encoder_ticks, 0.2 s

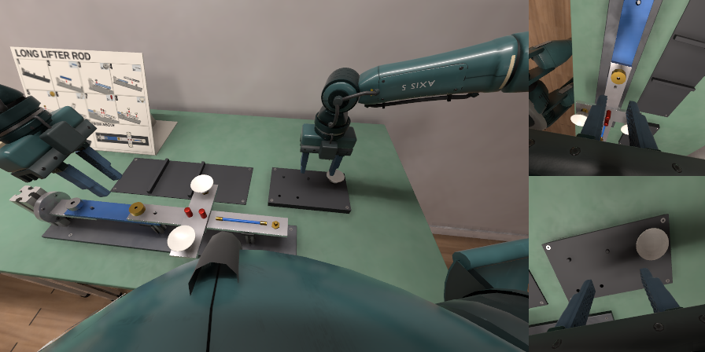R joints 110 46 -122 110 -82 69 75, 428 -209 95, -1 1 -100, -28 -96 0, 63. L joints 126 64 -122 115 -58 75 117, 379 227 196, -10 -33 -94, 96 -28 0, 28. Torso joints 422. Base. Head -10 50. Camera 105 -13 486, 63 -11 -77, -17 -98 0
3304,2573,657,3304,1118,2835,2900,63,3478,2774,657,3360,1387,2897,3377,28,422,0,0,2048,1935,2617

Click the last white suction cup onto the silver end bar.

3301,2629,625,3286,1098,2824,2831,63,3476,2773,657,3360,1386,2895,3377,28,423,0,0,2048,1935,2617
